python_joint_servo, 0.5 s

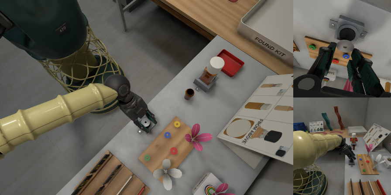R joints 111 32 61 117 63 65 -85, 746 -46 92, 53 0 -85, 1 100 1, 37. Torso joints 583. Camera 860 -122 784, -26 22 -94, 74 67 -5
arm.servo_j([1.932, 0.562, 1.059, 2.049, 1.100, 1.127, -1.488])
arm.gripper.move(0.037)
torso.move(0.583)

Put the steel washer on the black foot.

arm.servo_j([1.911, 0.554, 1.043, 2.044, 1.070, 1.116, -1.467])
arm.gripper.move(0.034)
